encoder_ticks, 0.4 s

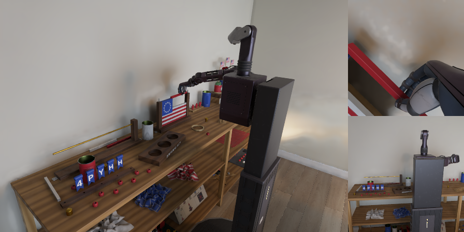R joints 91 57 -105 79 61 -28 37, 652 -324 235, 30 -1 -95, 95 10 30, 8, tips 12 27 105, 18 48 105, 4 48 105, -10 46 102, -23 45 92. Torso joints 767. Base. Camera -349 999 701, 58 -72 -37, -77 -63 3
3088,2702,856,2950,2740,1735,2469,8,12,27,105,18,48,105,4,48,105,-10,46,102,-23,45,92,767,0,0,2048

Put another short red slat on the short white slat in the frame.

3090,2707,852,2953,2775,1732,2450,0,13,38,102,18,41,103,4,47,104,-10,47,101,-23,45,92,767,0,0,2048
